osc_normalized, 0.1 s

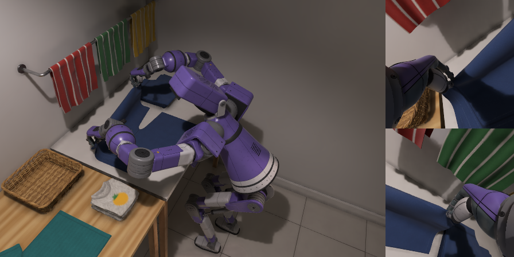R 637 -112 994, 16 0 -99, 99 -1 16, 0, tips 15 46 121, 17 60 125, 4 56 124, -12 53 122. L 620 281 902, 16 0 -99, -99 1 -16, 0, tips 17 -48 121, 26 -58 126, 4 -59 125, -13 -52 122. Base. Camera -204 1071 2032, 27 -67 -69, -91 -42 5

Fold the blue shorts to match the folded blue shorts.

[0.000, 0.000, 0.000, 0.000, 0.000, 0.000, 1.00, 0.000, 0.000, 0.000, 0.000, 0.000, 0.000, 0.000, 0.000, 0.000, 0.000, 0.000, 0.000, 0.000, 0.000, 0.000, 0.000, 0.000, 0.000, 1.00, 0.000, 0.000, 0.000, 0.000, 0.000, 0.000, 0.000, 0.000, 0.000, 0.000, 0.000, 0.000, -0.147, 0.000, 0.000]
